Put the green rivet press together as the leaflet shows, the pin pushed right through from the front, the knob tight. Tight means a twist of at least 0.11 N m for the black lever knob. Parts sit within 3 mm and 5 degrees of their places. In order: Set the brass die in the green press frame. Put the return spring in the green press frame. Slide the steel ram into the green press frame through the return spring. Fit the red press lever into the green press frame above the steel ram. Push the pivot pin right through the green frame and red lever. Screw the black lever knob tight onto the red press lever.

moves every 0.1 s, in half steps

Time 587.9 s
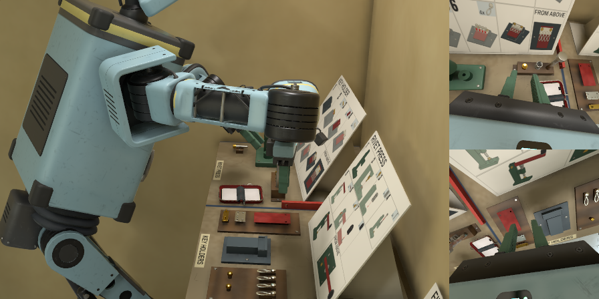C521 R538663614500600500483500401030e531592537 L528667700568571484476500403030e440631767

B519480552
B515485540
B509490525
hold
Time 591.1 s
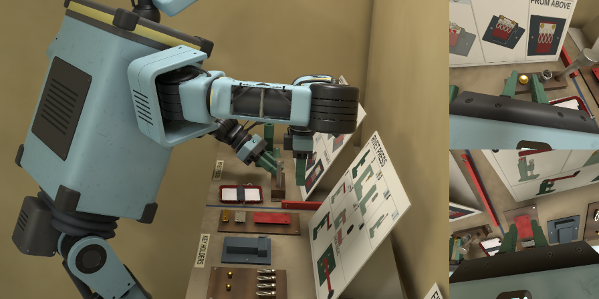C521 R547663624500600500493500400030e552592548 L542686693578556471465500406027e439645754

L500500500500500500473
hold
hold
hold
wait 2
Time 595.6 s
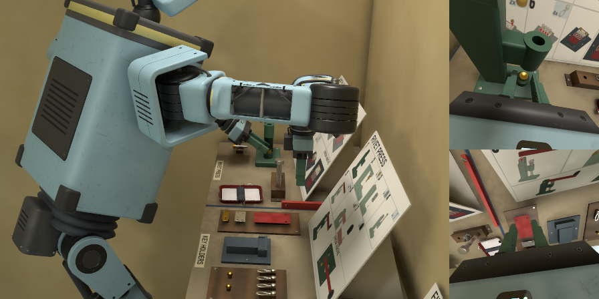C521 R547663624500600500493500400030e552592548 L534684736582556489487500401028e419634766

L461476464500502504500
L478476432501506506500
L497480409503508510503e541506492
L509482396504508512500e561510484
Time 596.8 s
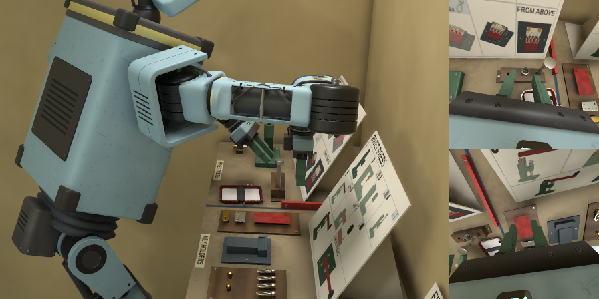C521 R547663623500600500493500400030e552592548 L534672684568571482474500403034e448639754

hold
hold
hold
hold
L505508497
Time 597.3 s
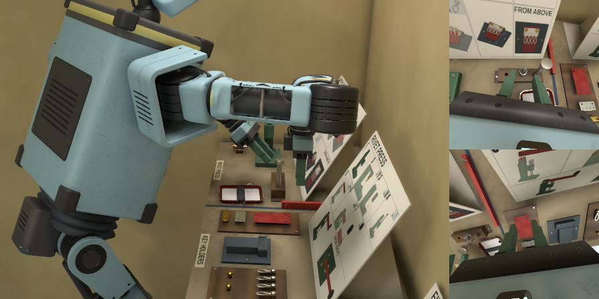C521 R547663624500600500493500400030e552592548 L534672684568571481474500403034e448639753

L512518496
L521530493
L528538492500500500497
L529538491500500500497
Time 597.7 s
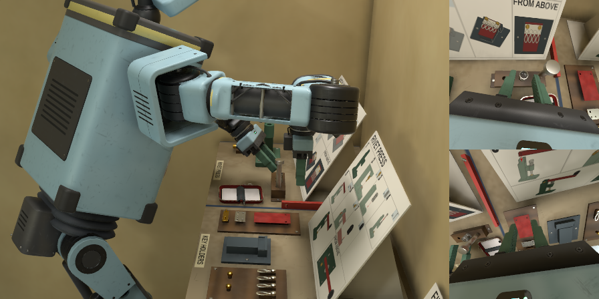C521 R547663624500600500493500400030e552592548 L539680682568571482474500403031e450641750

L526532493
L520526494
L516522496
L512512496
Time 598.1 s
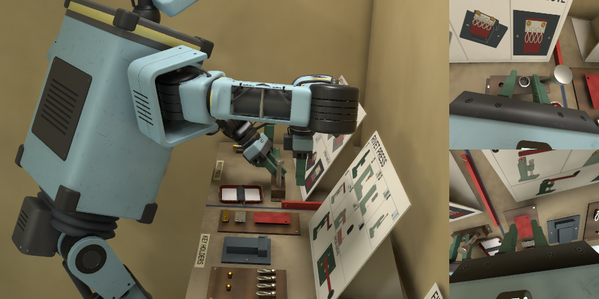C521 R547663624500600500493500400030e552592548 L544685681568571481474500403031e452643747

hold
hold
L500500500500500500469
hold
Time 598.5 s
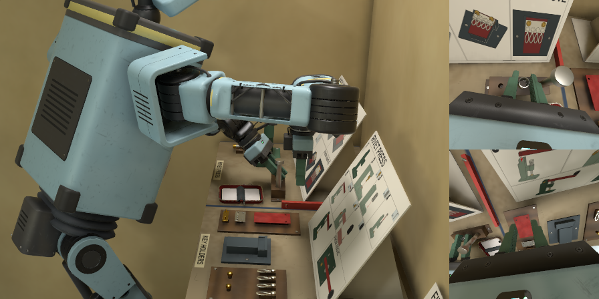C521 R547663624500600500493500400030e552592548 L544685681568571481474500403021e453643746

hold
hold
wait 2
L500482504
L498464513500498500500
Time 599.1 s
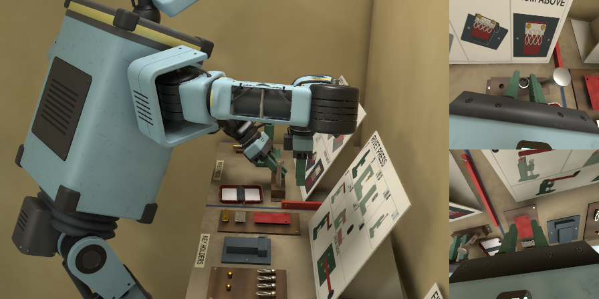C521 R547663624500600500493500400030e552592548 L544682682568571482474500403020e453643747

L491452543500496500500
L486450573500492500500
L486448589500492500500
L484450590500492500500
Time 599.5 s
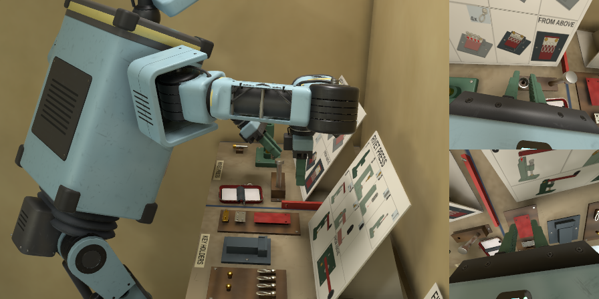C521 R547663624500600500493500400030e552592548 L541671698569571485479500402020e447635756

L484448590500492500500
L484450590501490502500
L486452589501490502500
L488458585500492500500
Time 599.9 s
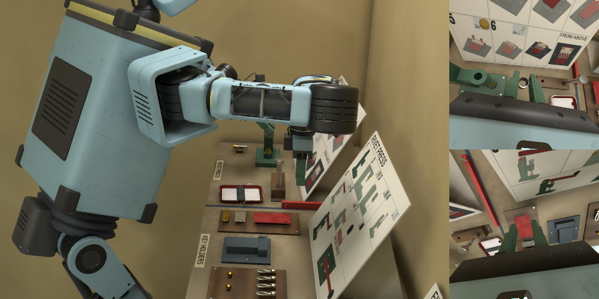C521 R547663624500600500493500400030e552592548 L537660717570571490486500401020e437626766

L494470580500492500500
L501486572500492500500
L508496563500492500500
L508502554500492500500
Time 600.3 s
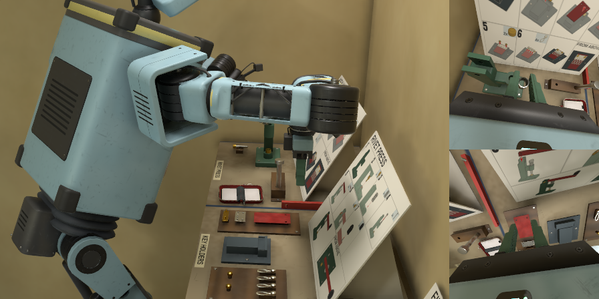C521 R547663624500600500493500400030e552592548 L537658732570571494492500400020e430621770

L507504539500494500500
L502504526500496500500
hold
L501500502
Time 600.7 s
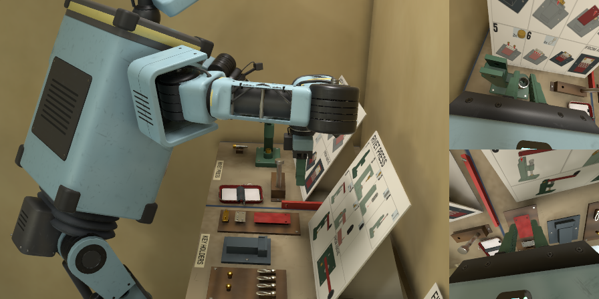C521 R547663624500600500493500400030e552592548 L537658737570571496495500400020e428620770

hold
L500500500
hold
L500504500
L500508500
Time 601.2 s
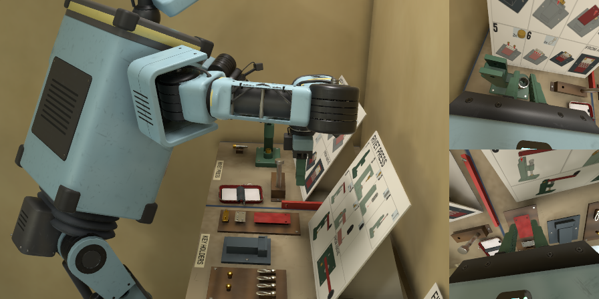C521 R547663624500600500493500400030e552592548 L537659737570571496495500400020e428621770

L500510500
L500508500
L500506500
L500504500500500500510
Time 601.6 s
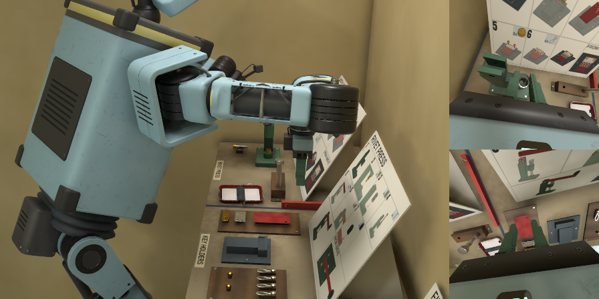C521 R547663624500600500493500400030e552592548 L537660737571571496494500400020e428621770

L500504500500500500509
hold
hold
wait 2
L491488500
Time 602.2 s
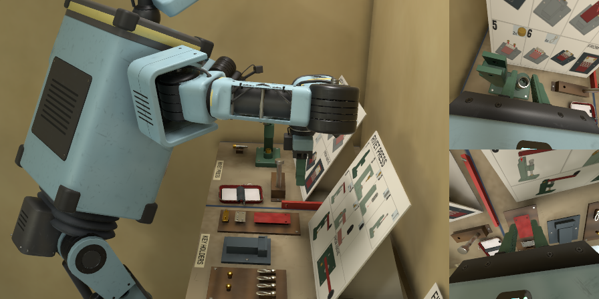C521 R547663624500600500493500400030e552592548 L537660737570571496494500400029e428622770

L479476499
L473468487501500502500
L473470469500502504503
L485484438500504504500
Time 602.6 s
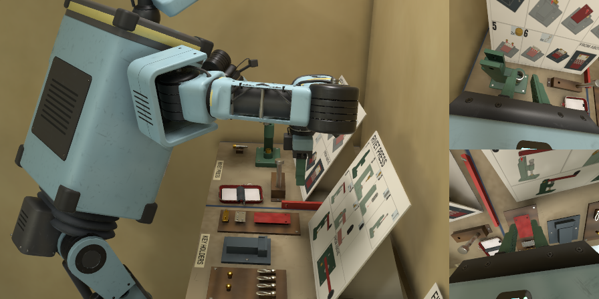C521 R547663624500600500493500400030e552592548 L533655735570571496494500400030e425619771

L500502410501506506500
L506510395502508508500
L505510393502508508505
L506512395502506508500
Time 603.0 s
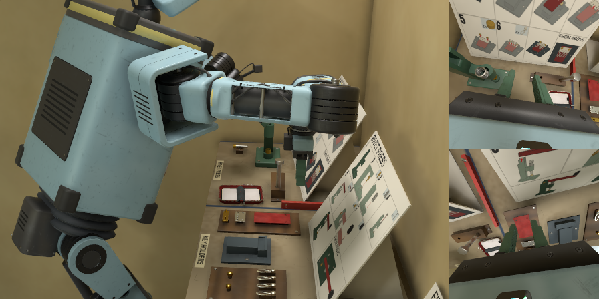C521 R547663624500600500493500400030e552592548 L533656712565575493489500401037e439622766

L506512395500506509500
L506512395500508509500
L506510395502508508504
L506510400502508508500
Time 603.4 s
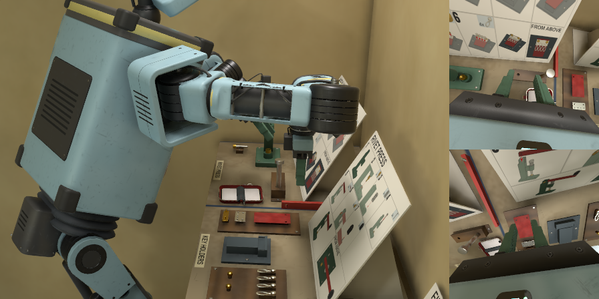C521 R547663624500600500493500400030e552592548 L535658689560579490484500401041e456625755

L505510407501506506500
L502508431500504504500
L501504459500504504500
L501502481
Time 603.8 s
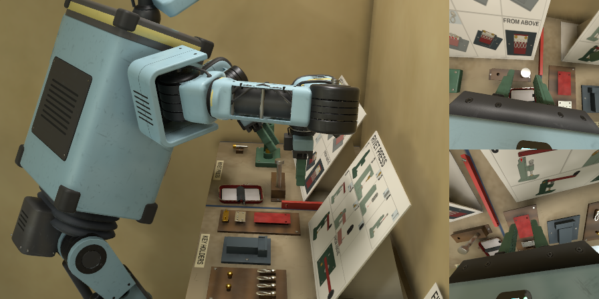C521 R547663623500600500493500400030e552592548 L536660674556582488480500402041e467626745

L502500495500500500500
L500500500
hold
L500502500
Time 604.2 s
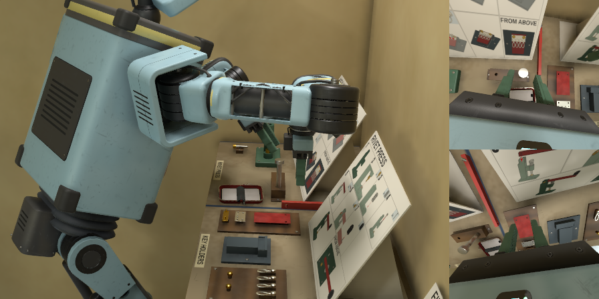C521 R547663624500600500493500400030e552592548 L536660673556582489480500402041e467626745

L506514499
L514526497500500500496
L516530496
L516528496
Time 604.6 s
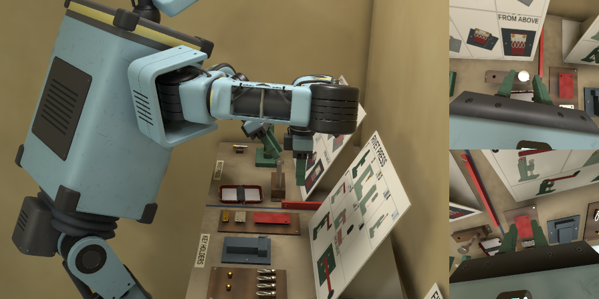C521 R547663624500600500493500400030e552592548 L539665672556582489480500402037e467628743

L513524495
L512518496
L506510499
L503504501500500500497
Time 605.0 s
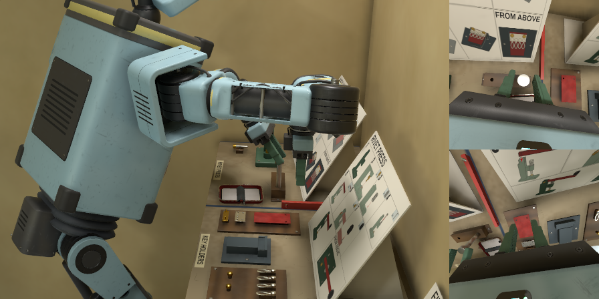C521 R547663624500600500493500400030e552592548 L541668672556582489480500402036e468630742

L502502499500500500497
hold
hold
L500500500500500500466
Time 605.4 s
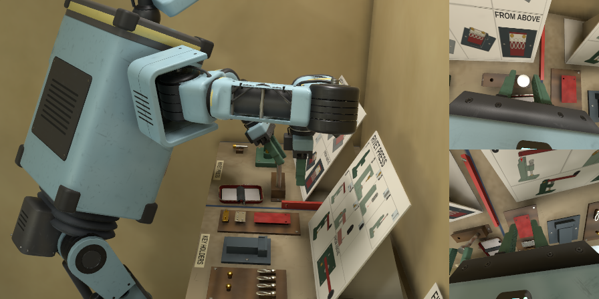C521 R547663624500600500493500400030e552592548 L542669672556582489480500402027e468630742

hold
hold
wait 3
L498490501
L498478501
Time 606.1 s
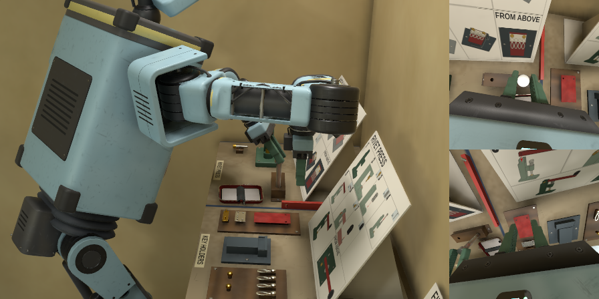C521 R547663624500600500493500400030e552592548 L541667672556582489480500402025e468629742

L500458500
L500444504
L500438522e499472516
L501440545500498500500
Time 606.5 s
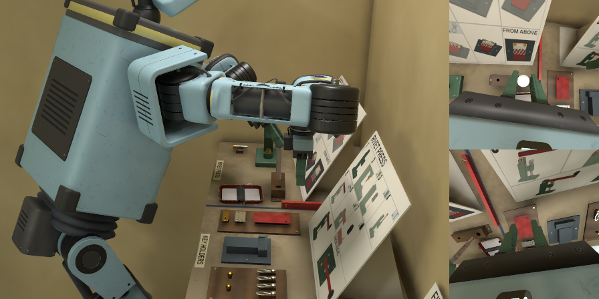C521 R547663623500600500493500400030e552592548 L541656675556582489480500402025e469624744

L501444567500496500500
L502446585500494500500
L500448590500494500500
L500448590
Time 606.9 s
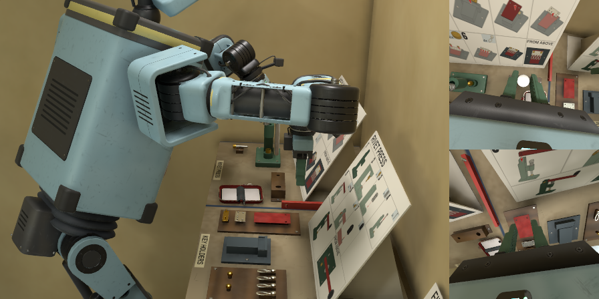C521 R547663624500600500493500400030e552592548 L541644693556582491484500401025e462617754

L500448590500496500500
R501502502 L503450591500494500500
R501508515 L503448591502494499500
R504516534 L501450588500494500500
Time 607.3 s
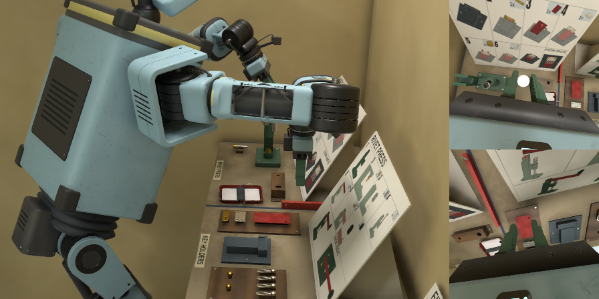C521 R547665626500600500493500400030e552592549 L540632713557582493487500401025e453610762

R510528562 L502460585500494500500
R516538586 L501474579500494500500
R517544597500498500500 L500488570500494500500
R515542594e525516600 L500498556502494499500
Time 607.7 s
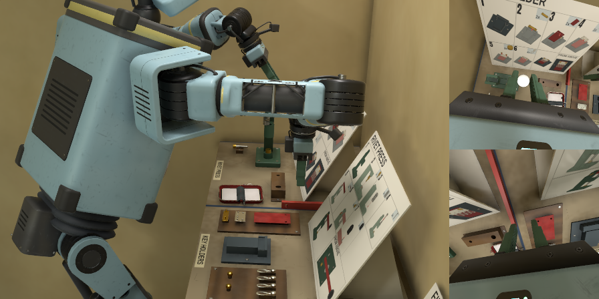C521 R550673645499600500494500400030e559595568 L540628730557582495492500400025e445606767

R510534571e514512578 L501504540
R508520545 L500502522499498498500
R504510521 L501500511
hold
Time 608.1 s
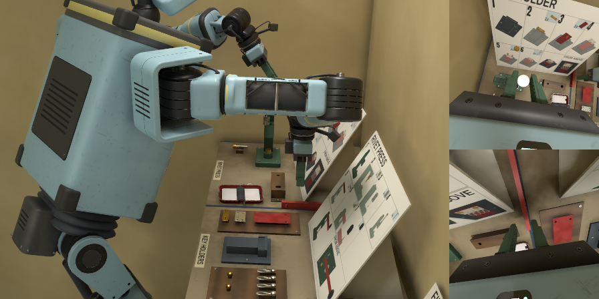C521 R551677653499600500494500400030e561597581 L540628734557582496493500400025e442607768

R502500499
hold
L497500499
L494500501
L491500505501500502500
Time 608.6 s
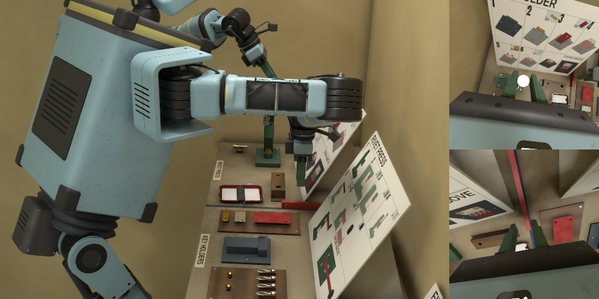C521 R551677653500600500494500400030e561597580 L540629734557582496493500400025e442607768

L492502506
L492502506
L489502506
L489500506
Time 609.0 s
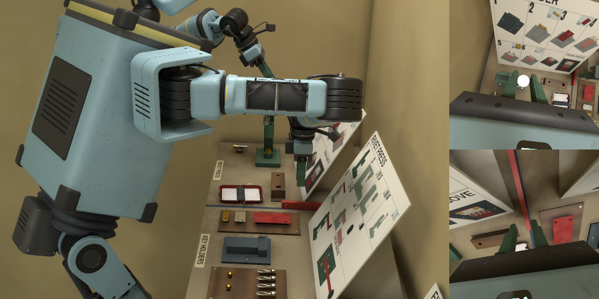C521 R551677653500600500494500400030e561597580 L538629736557582496493500400025e440607769

L489502506
L491502505
L496504505
L499508503
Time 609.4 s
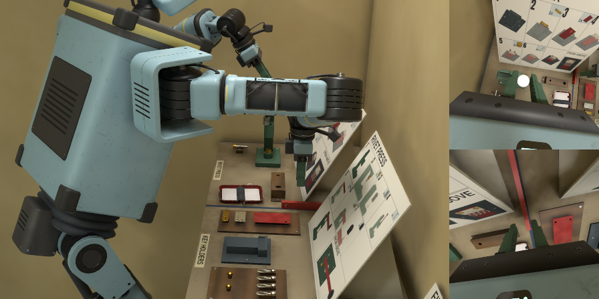C521 R551677653500600500494500400030e561597580 L536630737557582496493500400025e438607770

L498510501
L500510500
L500510500
L499510498499500503500
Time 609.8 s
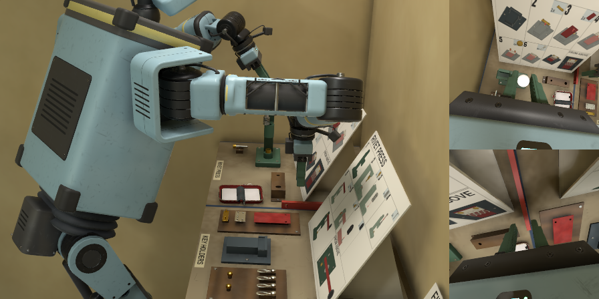C521 R551677653500600500494500400030e561597580 L536632737557582496493500400025e438608770

L500510500
L500510500500500500500
L502510499
L504506500
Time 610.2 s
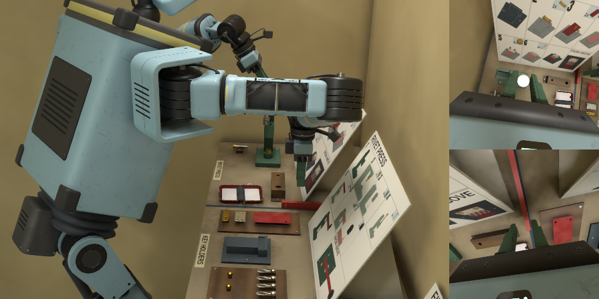C521 R551677653500600500494500400030e561597580 L536635737556583496493500400025e438609770

L507504501
L509502500
L509502500
L508504498
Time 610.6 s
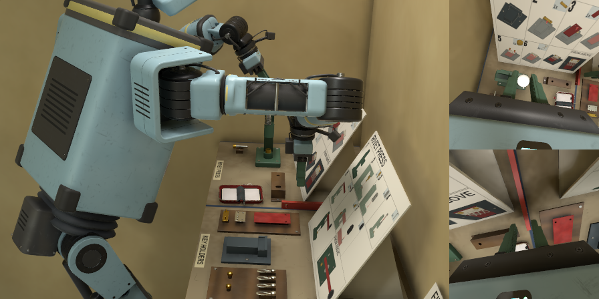C521 R551677653500600500494500400030e561597580 L538636737556583496493500400025e439610769

L504506498
L500508500
L498510501
L500510500
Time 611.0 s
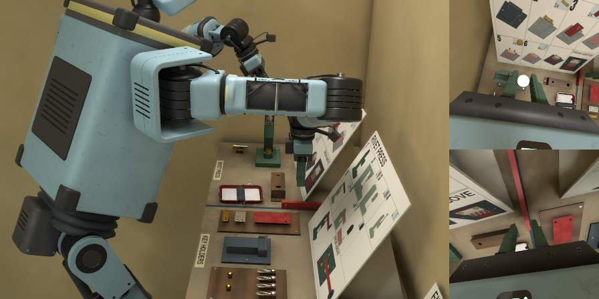C521 R551677653500600500494500400030e561597580 L538637737556583496493500400025e439611769

L500506500
hold
hold
R496512497 L500508500
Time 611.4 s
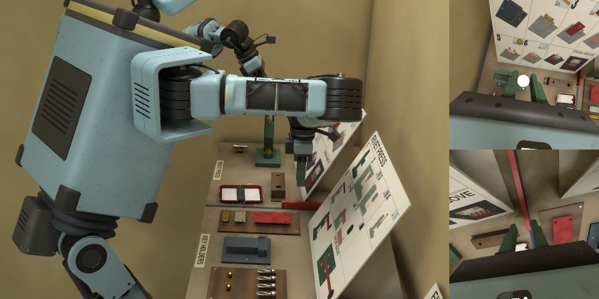C521 R551677653500600500494500400030e561597580 L538638737556583496493500400025e439611769

R494528497 L500518500
R491544496 L500534500
R492548497500500500497 L500546500
R492544497 L498554501
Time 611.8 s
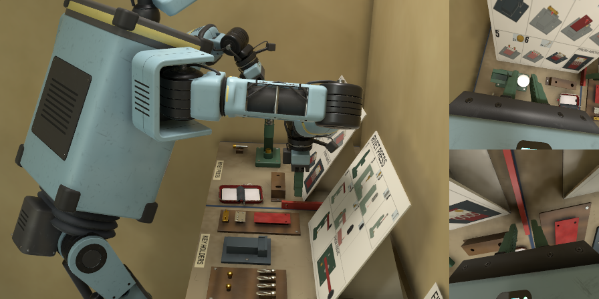C521 R550685652499600500494500400027e561602581 L538646737556583496493500400025e438614768

R497536499 L498554501
R499530498 L499542503
R500526500502500499497 L501528502
R500520500 L499514503
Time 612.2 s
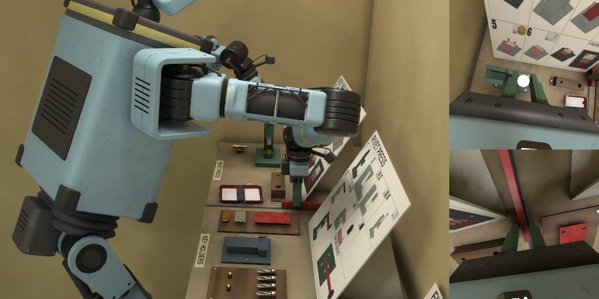C521 R549692652500600500494500400024e560606582 L538655737556583496493500400025e437619768

R500512500 L499506503
hold
hold
R500500500500500500476 L501500502500500500510
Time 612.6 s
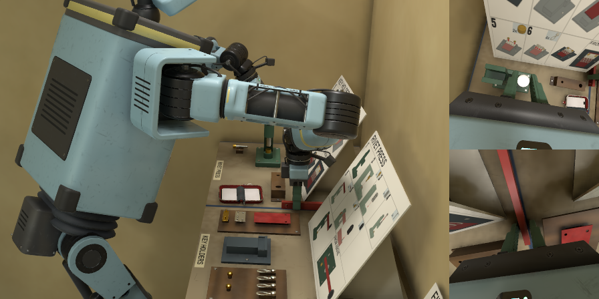C521 R549694652500600501494501400024e560606582 L538656737556583496493500400025e436619768

L501500502500500500507
hold
hold
hold
hold
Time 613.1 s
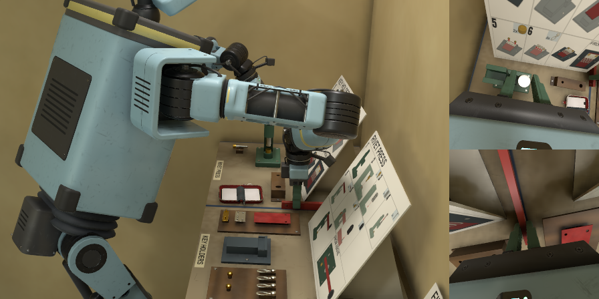C521 R549694652500600501494501400012e560606582 L538656737556583496493500400032e436619768

R493500499 L493490499
R486500498 L484478499
R471500497e501498506 L471462504
R461500495e501496506 L458456511
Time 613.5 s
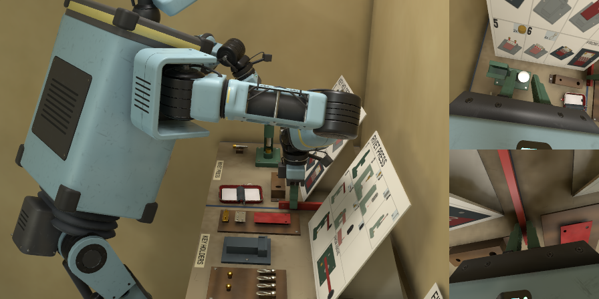C521 R546694652500600501494501400012e560606583 L535651737556583496493500400032e434617769

R456500494 L448480530500498496500
R459500495 L443512546500498491500
R469500496 L442548548498500492500
R479500499498500501512 L449568545498500492497
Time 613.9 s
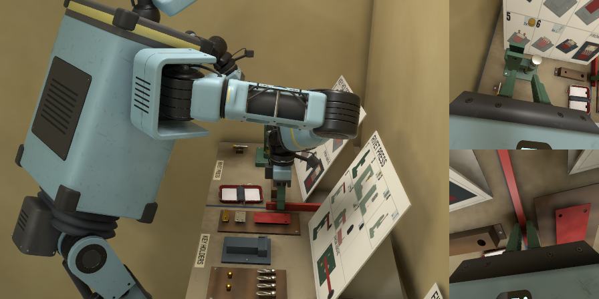C521 R538694650500600500494500400012e560607583 L523653745560580496494500400032e417617773

R491500500 L452576543500500491500
L452578543500500491500
L452578543500500491500
R502500499 L452576543499500489500
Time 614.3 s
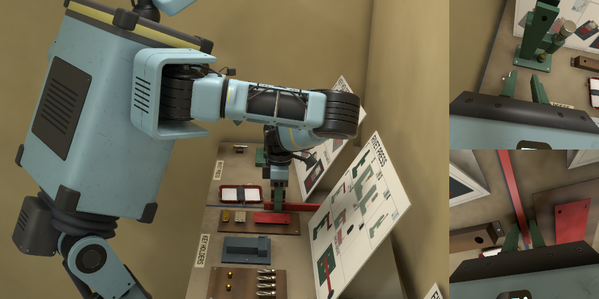C521 R536694650500600500494500400024e560607584 L512670754565576496494500400029e401620772

R508500498 L454572542499500489500
R519500497 L459566537498500492500
R535500498 L469550527500500496500
R549500495 L482532518501498497500
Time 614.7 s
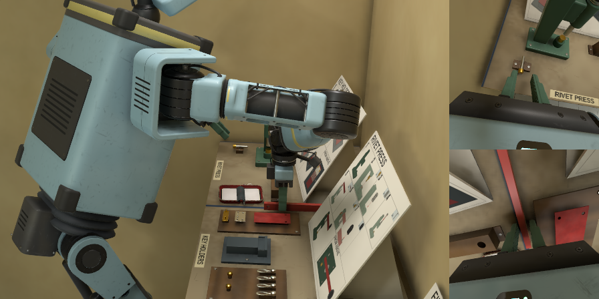C521 R541694650500600500494500400024e560606582 L503683762570571496494500400029e392620770

R555500494 L493514508
R552500495 L496504502
R539500497
R525500496
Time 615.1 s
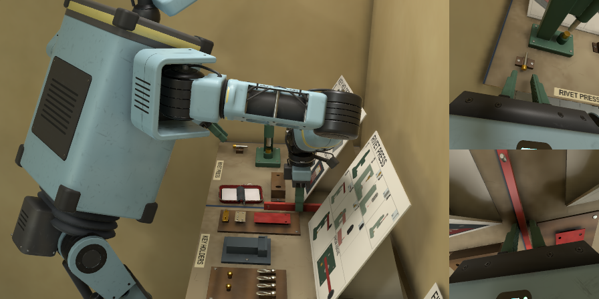C521 R551694649500600500494500400024e560606580 L502685763570571496494500400029e391620770

R512500498
hold
hold
hold
R500500500500500500476 L509510500
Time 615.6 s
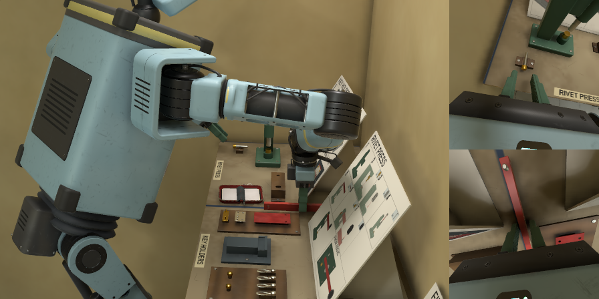C521 R553694649500600500494500400024e560606579 L502685763570571496494500400029e391620770

L518522500500500500497
L521530498
L523530497
L521526496499500498497
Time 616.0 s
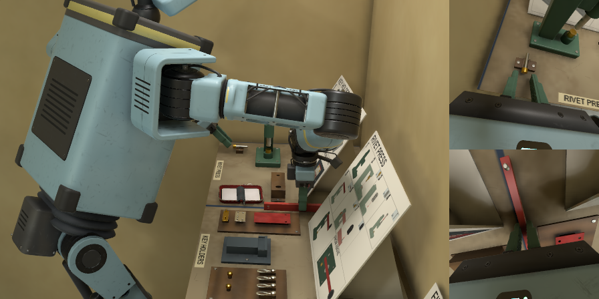C521 R553694649500600500494500400012e560606579 L506691763570571496494500400026e396625770

L515518499
L507510501
L504504500
hold
